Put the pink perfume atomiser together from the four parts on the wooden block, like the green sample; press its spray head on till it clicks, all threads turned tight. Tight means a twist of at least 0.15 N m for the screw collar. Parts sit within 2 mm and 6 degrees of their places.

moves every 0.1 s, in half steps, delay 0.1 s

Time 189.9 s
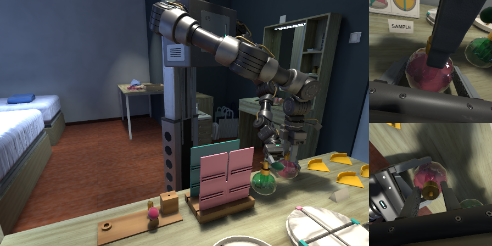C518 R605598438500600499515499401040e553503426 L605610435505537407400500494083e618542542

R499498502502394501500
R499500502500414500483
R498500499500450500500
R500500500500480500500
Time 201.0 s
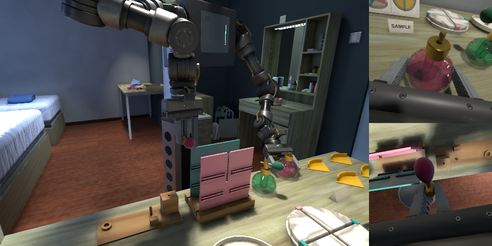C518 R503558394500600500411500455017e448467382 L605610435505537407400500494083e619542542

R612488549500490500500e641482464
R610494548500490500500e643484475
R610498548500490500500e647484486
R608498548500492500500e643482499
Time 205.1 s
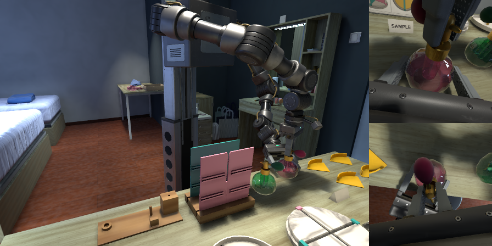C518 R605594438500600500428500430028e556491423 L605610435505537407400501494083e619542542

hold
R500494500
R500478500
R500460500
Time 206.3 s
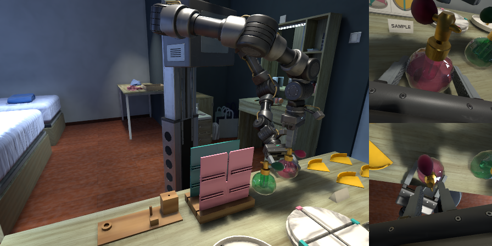C518 R605584438500600500428500430024e556485419 L605610435505537407400500494083e619542542

hold
hold
hold
R497502501
R498508499
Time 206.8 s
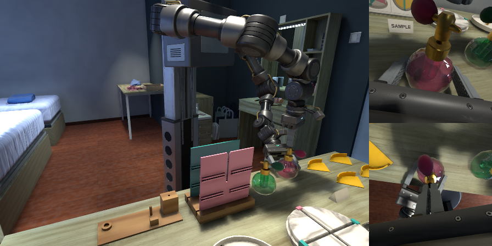C518 R605584438500600500428500430004e556485419 L605610435505537407400500494083e619542542

R500516500
R500520500
R499520502
R500522500
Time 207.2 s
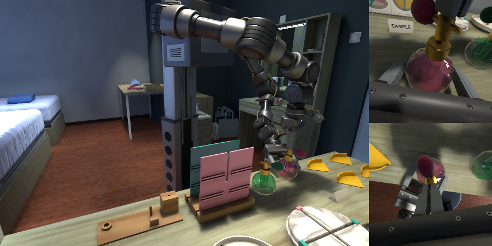C518 R605586438500600500428500430004e556486420 L605610435505537407400500494083e619542542

R500528500
R500536500
R498542499
R501536498
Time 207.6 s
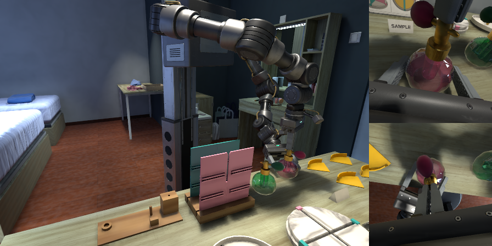C518 R605588438500600500428499430004e556488421 L605610435505537407400501494083e618542542

hold
hold
R501516498
R498496499 L500498500501500503519
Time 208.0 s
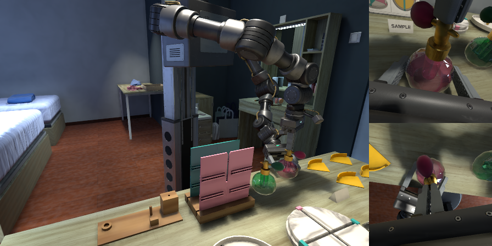C518 R605588438500600499428499430004e557488421 L605610435505537407400501494083e618542542

R496470500 L500500500
R486442503501500498517
R470428509e485450459
R453430513500500500531e479452457 L498496504
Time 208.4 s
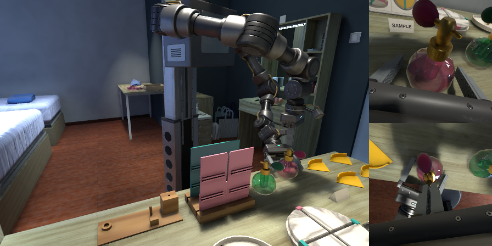C518 R604581439500600500428500430005e555484417 L605610435505537407400500494102e619542543

R446440514e478460460 L499488523
R447450512500500500514e473468461 L498478545
R459462511 L496470561
R470472509 L495464568
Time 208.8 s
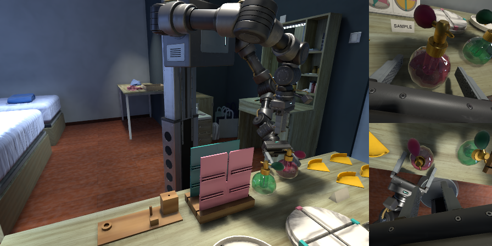C518 R593569441501600500428500430040e550476409 L605607441505538407400500494102e622541547

R484484506 L495454574
L497446575498500499500
L497450568
L497460553
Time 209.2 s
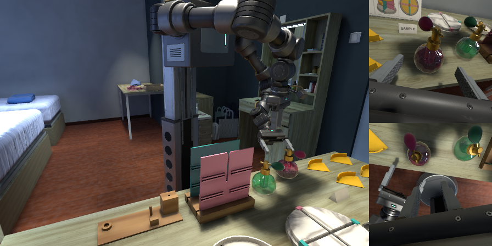C518 R591566442500600500428500430040e548473406 L604598455505537407400500494102e630538560

L497478529
L498492510
hold
L501500498
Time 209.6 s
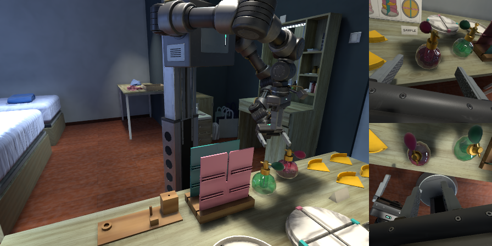C518 R591566442500600500428500430040e548473406 L604594461505537407400500494102e633535567

hold
hold
hold
R500500500
hold
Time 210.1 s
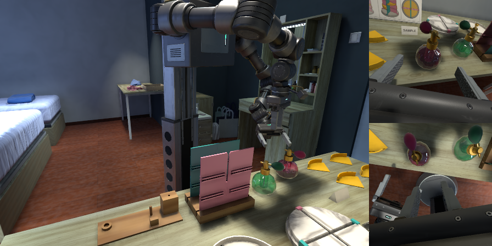C518 R591566442500600500428500430040e548473406 L604594461505537407400500494102e633535567

hold
hold
hold
hold
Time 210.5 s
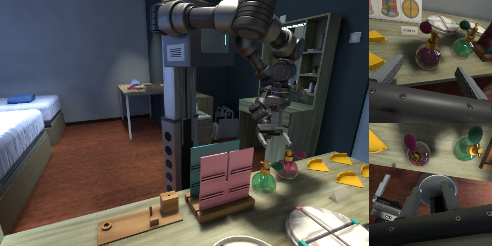C518 R591566442500600500428500430040e548473406 L604594460505537407400500494102e633535567

hold
hold
hold
hold
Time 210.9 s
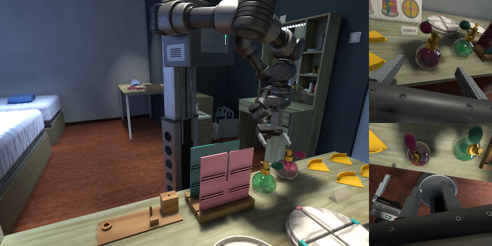C518 R591566442500600500428500430040e548473406 L604594460505537407400500494102e633535567

done
